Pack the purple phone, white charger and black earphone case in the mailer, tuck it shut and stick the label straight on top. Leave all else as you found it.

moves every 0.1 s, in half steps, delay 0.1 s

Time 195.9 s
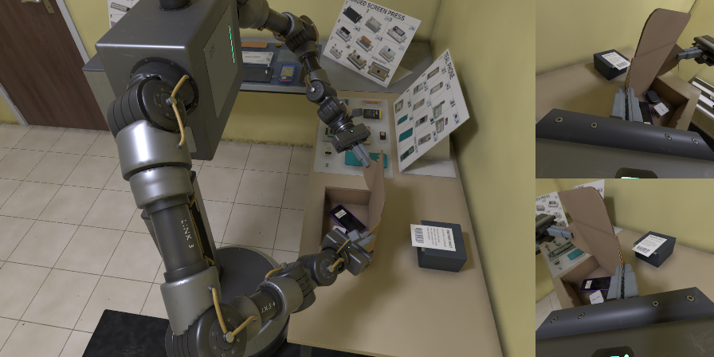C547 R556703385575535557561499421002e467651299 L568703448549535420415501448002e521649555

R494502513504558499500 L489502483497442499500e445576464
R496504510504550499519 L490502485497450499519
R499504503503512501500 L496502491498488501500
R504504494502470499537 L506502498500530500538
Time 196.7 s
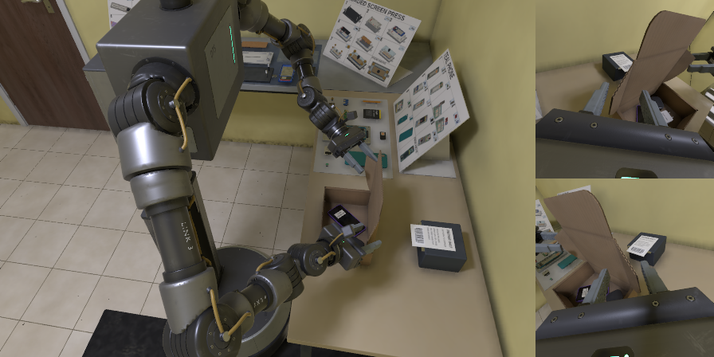C547 R557703386578534553557500418060e464656302 L568703447553534423418501443061e518655553

R514508514506448498500e570476508 L508506477494552500500
R523510525510448494506e582490527 L510508461488552498506
R528514538514446492500 L510512449486554497500
R528512547514448492500 L506512444484552498500
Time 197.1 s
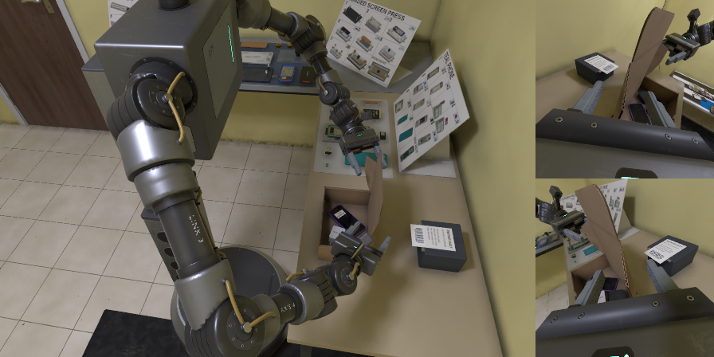C547 R560704390554529579582500443074e475649301 L569704442523529407403500476074e527647551

R510504548512452493500 L490504448488548498500
R488500546507458497500 L470500458493542499500
R478496541504472499500 L462494464497530499500
R478496541502484499503 L462496464500516500503
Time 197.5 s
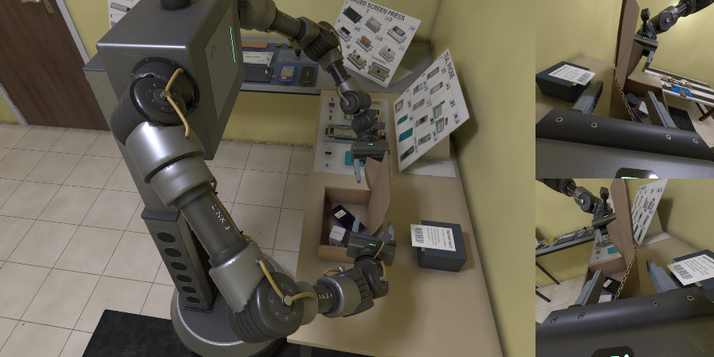C547 R561704400527521594596500472074e490650310 L567705433492521403400500509074e536647537

R485498538500494500500 L472496464500504500500
R496498538500500500500 L479498463
R500500539500504500500 L484498461500496500500
R503500533500506500500 L488500464500494500500
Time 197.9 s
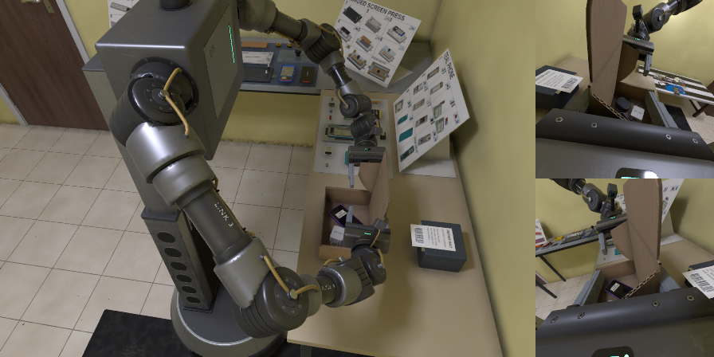C547 R558704407524521595597500476077e492650313 L562704427488521403401500512077e538647533

R503500518 L493500477
L496500489
hold
R500504500
hold
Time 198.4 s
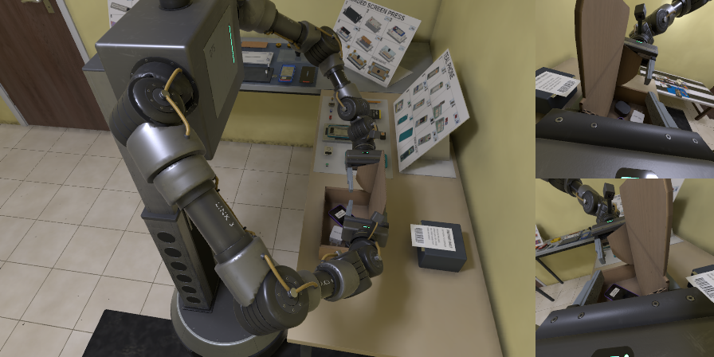C547 R559703411526521594596500474077e493651314 L561703423490521403400500510077e537649531

R494506500500502496500 L492504497500498496500
R484510502499502486500 L482508499497498488500
R472516505498504479500 L472514500494498481500
R465520505498504479500 L466520501494496479500
